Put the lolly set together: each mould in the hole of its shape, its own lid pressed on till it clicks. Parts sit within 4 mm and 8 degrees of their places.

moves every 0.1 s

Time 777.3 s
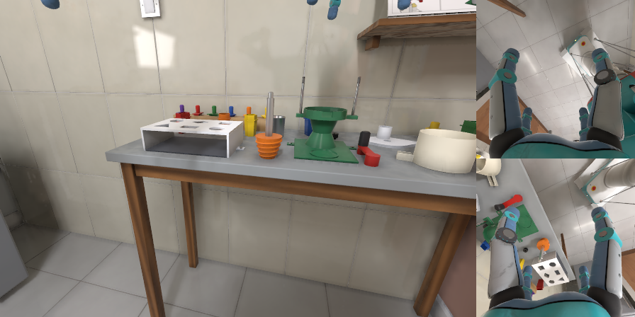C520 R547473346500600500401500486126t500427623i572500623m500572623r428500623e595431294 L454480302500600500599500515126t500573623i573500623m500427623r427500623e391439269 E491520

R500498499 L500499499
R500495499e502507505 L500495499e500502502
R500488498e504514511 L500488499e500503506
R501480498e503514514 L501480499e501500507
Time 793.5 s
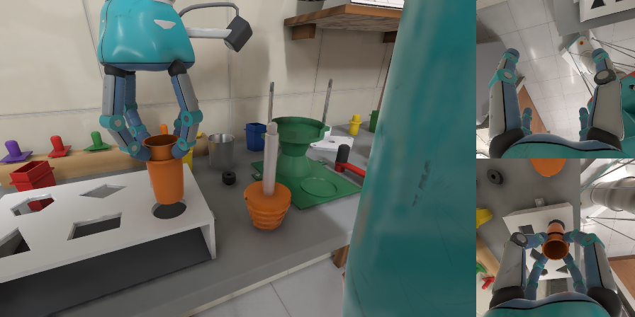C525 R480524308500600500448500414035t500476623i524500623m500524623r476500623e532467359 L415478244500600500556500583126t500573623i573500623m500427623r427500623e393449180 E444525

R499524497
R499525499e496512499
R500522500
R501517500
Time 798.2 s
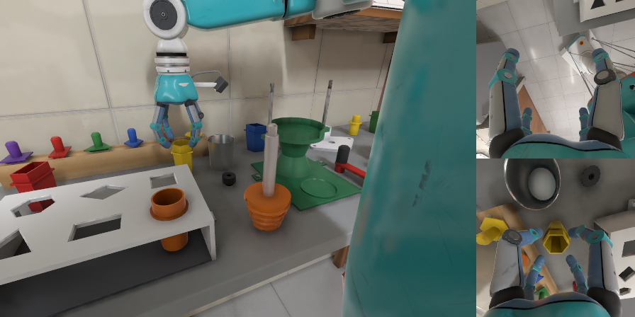C525 R472541360500600500437500422055t500465623i534500623m500534623r466500623e543473360 L415479244501600500556500583126t500573623i573500623m500427623r427500623e393450180 E444525

R500511498
R501505499
hold
R501499500
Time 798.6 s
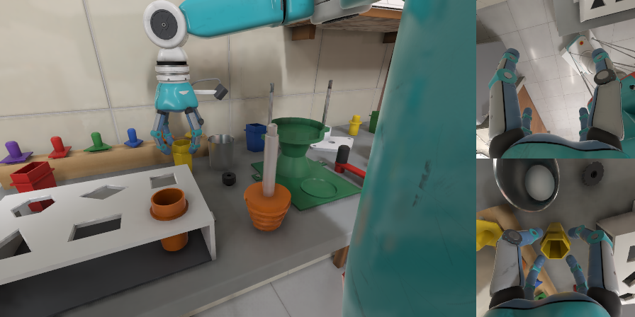C525 R472543360500600500437500422055t500465623i534500623m500534623r466500623e543475360 L415479244501600500556500583126t500573623i573500623m500427623r427500623e393450180 E444525

Rt500504500i496500500m500496500r504500500
Rt500505500m500495500r505500500
Rt500505500i496500500
Rt500505500i496500500m500495500r505500500
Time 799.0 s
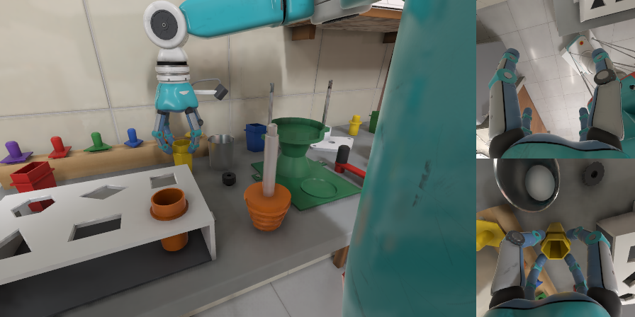C525 R472543360500600500437500422046t500471623i530500623m500530623r470500623e543475360 L415479244501600500556500583126t500573623i573500623m500427623r427500623e393450180 E444525

Rt500505500i496500500m500495500r505500500
Rt500505500i496500500m500495500
Rt500505500i496500500m500495500r505500500
Rt500502500i496500500m500495500r505500500
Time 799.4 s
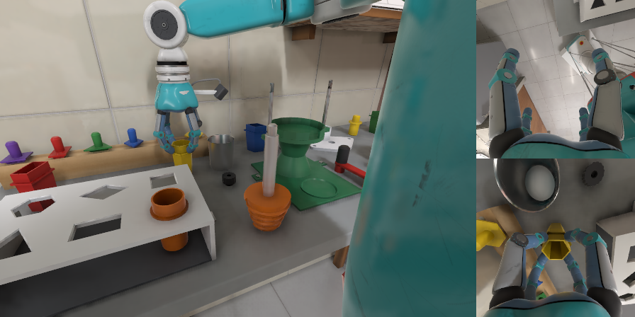C525 R472543360500600500437500422037t500475623i527500623m500526623r474500623e543475360 L415479244501600500556500583126t500573623i573500623m500427623r427500623e393450180 E444525

Rt500499500i501500500m500501500
Rt500503499i497500499m500496499r502500499
Rt500507497i491500497m500491496r507500497
Rt500510496i487500495m500487495r511500495
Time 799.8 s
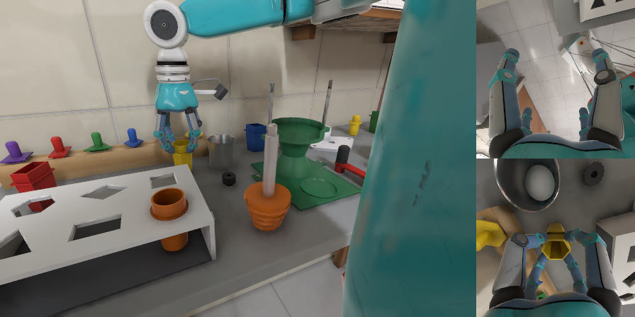C525 R472543360500600500437500422035t500476623i526500623m500525623r476500623e543475360 L415479244501600500556500583126t500573623i573500623m500427623r427500623e393450180 E444525

R501497499t500509497
R501490499
R500481500m500487495
R500472500i488500496r511500496
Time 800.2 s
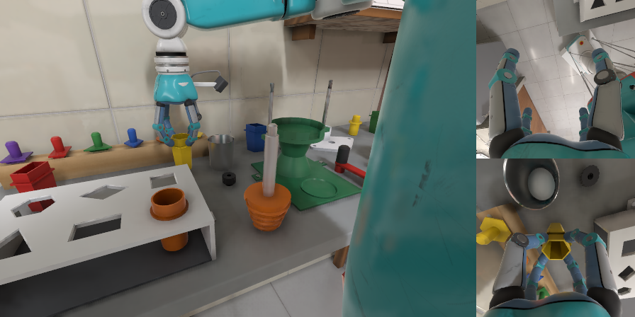C525 R472538360500600500437500422035t500476623i525500623m500524623r477500622e543473360 L415479244501600500556500583126t500573623i573500623m500427623r427500623e393450180 E444525

R501467499t500509497
R501466499
R501468500t500509496i487500495
R501474500m500486495r512500496
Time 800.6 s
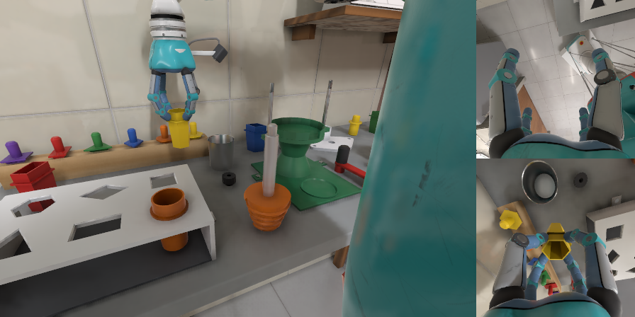C525 R472525360500600500437500422034t500477623i525500623m500524623r477500622e544468360 L415479244501600500556500583126t500573623i573500623m500427623r427500623e393450180 E444525

R501481499
R500489499
R500495500
hold
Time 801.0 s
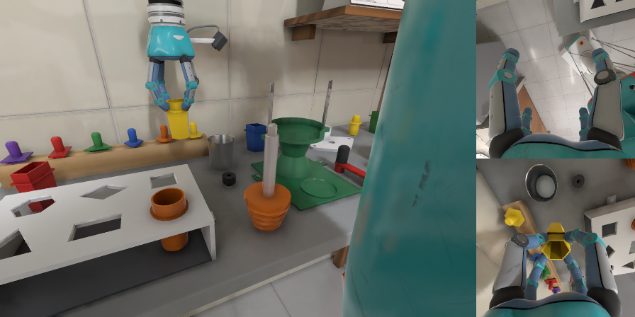C525 R472521360500600500437500422034t500477623i525500623m500524623r477500623e544466360 L415479244501600500556500583126t500573623i573500623m500427623r427500623e393450180 E444525

hold
R495496490500502501500
R487494480500503501500
R479492469500504500500e476498498
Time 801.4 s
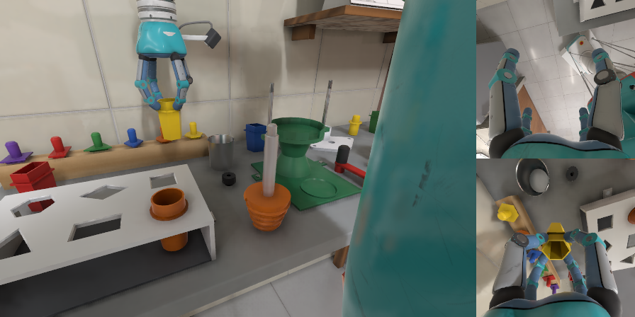C525 R469520356499600500435499424034t500477623i525500623m500524623r477500623e542466360 L415479244500600500556500583126t500573623i573500623m500427623r427500623e393450180 E444525

R474493462500505500500e470499497
R472493457500505500500e466501495
R471494456499505500500e461502492
R470495456499505500500e461501490
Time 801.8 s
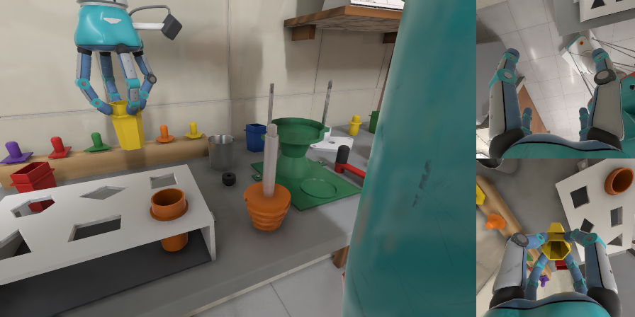C525 R455518336500600499429499430034t500477623i525500623m500524623r477500623e527466357 L415479244500600500556500583126t500573623i573500623m500427623r427500623e393450180 E444525

R469496456500505501500
R470497456500505501500
R471499456499505501500
R474501462499504501500
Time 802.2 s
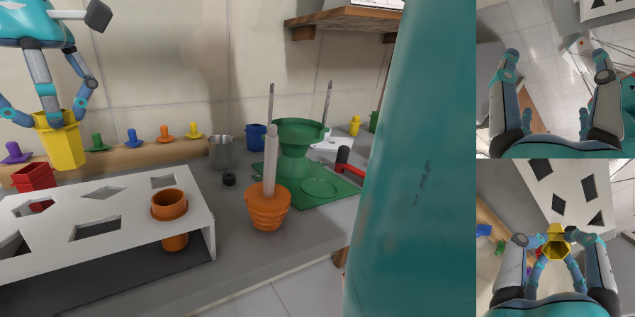C525 R442518318499600499424498435034t500477623i525500623m500524623r477500623e510467351 L415479244500600500556500583126t500573623i573500623m500427623r427500623e393450180 E444525

R479505468500504500500
R486507478500503500500
R492508486500503501500
R497506494
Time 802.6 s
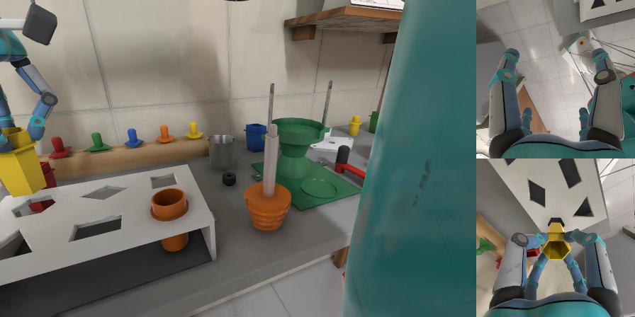C525 R436521310498600499421498439034t500477623i525500623m500524623r477500623e500469346 L415479244501600500556500583126t500573623i573500623m500427623r427500623e393450180 E444525

hold
hold
hold
hold
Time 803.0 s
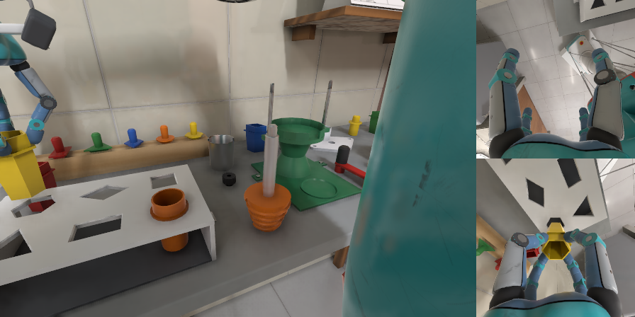C525 R436522310498600499421498439034t500477623i525500623m500524623r477500623e500470345 L415479244501600500556500583126t500573623i573500623m500427623r427500623e393450180 E444525

R501508500500499499500
R501517500
R501523500
R501525500e500511500
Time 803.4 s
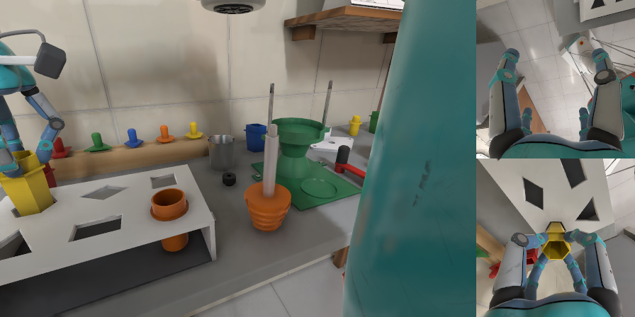C525 R436530310499600499422499438034t500477623i525500623m500524623r477500623e500473345 L415479244501600500556500583126t500573623i573500623m500427623r427500623e393450180 E444525

R501522499
R500517500
R500514500
R501512499m501486494r512500495
